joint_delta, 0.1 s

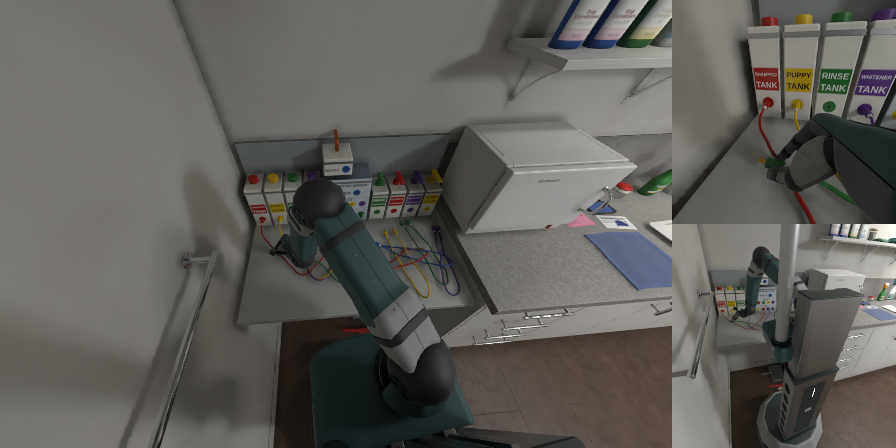R joints -28 54 112 -40 55, 572 318 885, 15 64 -75, 98 -22 1, 3, tips 17 33 125, 16 58 126, 6 45 63. Torso joints 712. Base. Head -10 49. Camera 16 160 1661, 64 -11 -76, -17 -99 0

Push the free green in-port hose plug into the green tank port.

R520467505551620497t500516495i503484494m500500500 B500500500 E499500
